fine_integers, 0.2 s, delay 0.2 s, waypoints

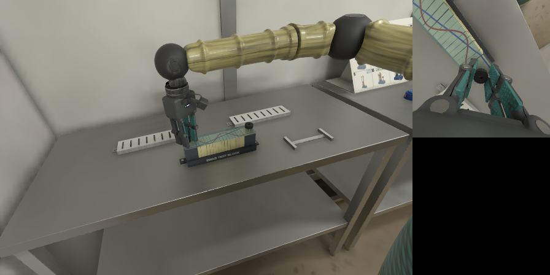R 632 307 94, 0 0 -100, -58 82 0, 25. Base. Camera 95 359 457, 80 -17 -57, -27 -96 -10
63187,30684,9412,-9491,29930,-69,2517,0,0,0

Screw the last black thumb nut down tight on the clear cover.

63187,30987,9388,2967,31277,-78,0,-32,4,8
